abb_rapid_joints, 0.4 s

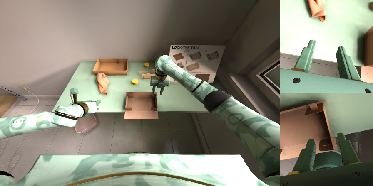R joints 59 16 -57 72 104 -129 -88, 499 -117 883, -17 2 -98, -2 -100 -1, 40. L joints 45 69 -80 137 26 -80 -72, 406 265 918, 71 -1 -71, -1 -100 1, 39. Torso joints 366. Base. Head 0 54. Camera 129 0 1393, 58 0 -81, 0 -100 0
T_ROB_R: MoveAbsJ [59.0,16.0,-57.3,72.3,104.1,-128.5,-87.9], vmax, fine, tool0;
T_ROB_R: g_MoveTo 40.0;
T_ROB_L: MoveAbsJ [45.3,69.2,-80.5,137.4,26.4,-79.8,-72.1], vmax, fine, tool0;
T_ROB_L: g_MoveTo 39.0;
Set_torso [366.4];
Set_base [0.0,0.0,0.0];
Set_head [0.0,54.3];

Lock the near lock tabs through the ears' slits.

T_ROB_R: MoveAbsJ [53.3,12.4,-56.2,62.8,89.3,-115.8,-101.7], vmax, fine, tool0;
T_ROB_R: g_MoveTo 24.0;
T_ROB_L: MoveAbsJ [45.3,69.2,-80.5,137.4,26.4,-79.9,-72.1], vmax, fine, tool0;
